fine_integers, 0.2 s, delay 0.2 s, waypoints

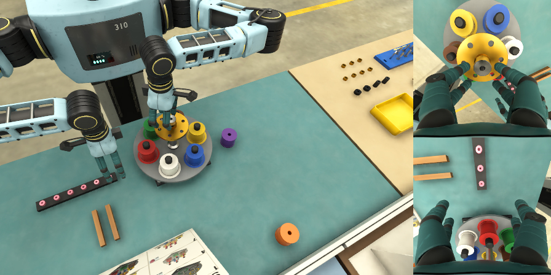R 353 -114 131, 0 0 -100, -100 7 0, 112, tips 19 -64 131, 19 64 131, -19 64 131, -19 -63 132. L 330 66 200, 0 0 -100, 81 -58 0, 40, tips 19 28 131, 19 -28 131, -19 -28 131, -19 28 131. Base. Camera 751 -51 783, -45 29 -84, 44 89 7
35256,-11371,13072,21476,-22925,-22,11170,1874,-6437,13137,1857,6391,13139,-1857,6359,13126,-1857,-6328,13170,32961,6639,20023,27913,14372,8,3990,1873,2809,13070,1857,-2801,13106,-1857,-2791,13093,-1857,2764,13089,0,0,0

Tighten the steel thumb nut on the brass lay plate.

35247,-11370,13067,21386,-23029,-39,11170,1871,-6462,13132,1857,6397,13133,-1857,6366,13120,-1857,-6427,13148,34939,6554,20010,15816,27148,-15,3980,1872,2788,13066,1857,-2855,13100,-1857,-2762,13102,-1857,2792,13094,50,-60,3
